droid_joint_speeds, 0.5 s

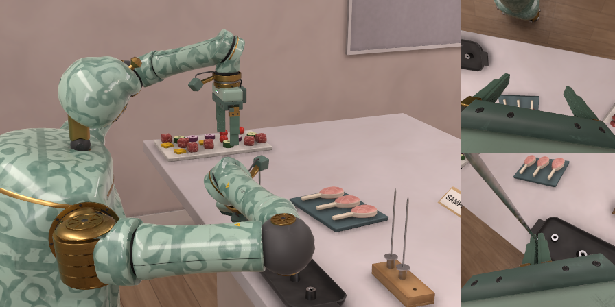R joints 107 27 -89 125 -144 74 39, 473 43 103, 48 53 -70, 74 -67 0, 3. L joints 140 55 -103 97 164 -135 92, 478 319 223, 0 0 -100, 0 100 0, 110. Torso joints 245. Base. Camera 36 -1315 734, 25 92 -32, 96 -27 -1

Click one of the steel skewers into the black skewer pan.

[-0.05, 0.03, 0.01, -0.19, 0.11, -0.13, -0.17, 1.00, 0.00, 0.00, 0.00, 0.00, 0.00, 0.00, 0.00, 0.00, 0.000, 0.000, 0.000, 0.000]
